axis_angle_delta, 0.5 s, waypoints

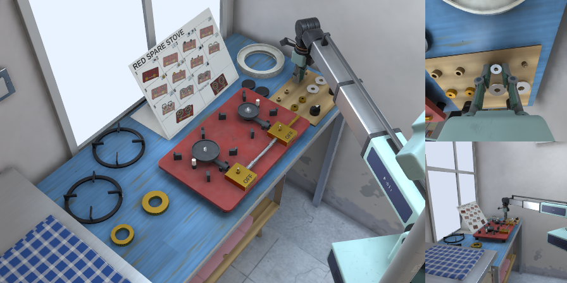R 892 102 32, 0 0 -100, 62 -79 0, 23. Base. Camera -433 630 1241, 65 -9 -75, -14 -99 0

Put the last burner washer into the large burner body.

position: -1.7 1.9 7.6; gripper: 0.0
base: 0.0 0.0 0.0
